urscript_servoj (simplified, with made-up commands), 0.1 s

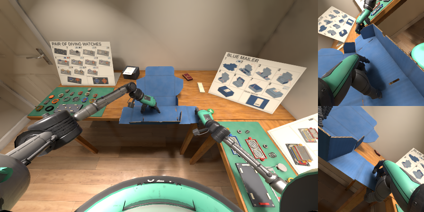R joints -6 41 -23 103 -11 -25 52, 479 -243 875, 43 5 -90, 90 9 44, 27, tips 16 18 106, 16 76 107, 6 43 74, -10 40 66, -21 39 59. L joints 54 22 -64 59 90 -62 -68, 517 56 893, 1 1 -100, -3 100 1, 69, tips 15 10 123, 15 -104 124, 6 -43 74, -10 -40 66, -21 -39 60. Torso joints 393. Base. Head 0 48. Camera 82 0 1450, 66 0 -75, 0 -100 0
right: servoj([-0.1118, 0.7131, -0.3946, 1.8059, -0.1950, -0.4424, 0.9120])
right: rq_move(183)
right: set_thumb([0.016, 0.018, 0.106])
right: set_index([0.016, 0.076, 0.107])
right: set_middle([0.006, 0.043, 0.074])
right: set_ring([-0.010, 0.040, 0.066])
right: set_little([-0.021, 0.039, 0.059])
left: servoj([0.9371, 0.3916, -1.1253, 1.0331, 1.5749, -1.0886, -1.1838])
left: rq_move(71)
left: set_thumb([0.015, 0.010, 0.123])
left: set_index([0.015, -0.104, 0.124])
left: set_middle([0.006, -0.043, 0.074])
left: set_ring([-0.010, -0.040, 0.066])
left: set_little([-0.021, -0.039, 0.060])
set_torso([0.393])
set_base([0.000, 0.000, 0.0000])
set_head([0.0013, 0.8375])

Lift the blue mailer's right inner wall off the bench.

right: servoj([0.0038, 0.8842, -0.4905, 1.8710, 0.0145, -0.4341, 0.8565])
right: set_index([0.016, 0.077, 0.107])
right: set_middle([0.007, 0.043, 0.074])
left: servoj([0.9352, 0.3736, -1.1462, 1.0007, 1.5561, -1.0924, -1.1892])
left: rq_move(110)
left: set_thumb([0.016, 0.008, 0.123])
left: set_index([0.019, -0.091, 0.127])
left: set_middle([0.007, -0.043, 0.074])
left: set_little([-0.020, -0.039, 0.060])
set_base([0.000, 0.000, -0.0001])
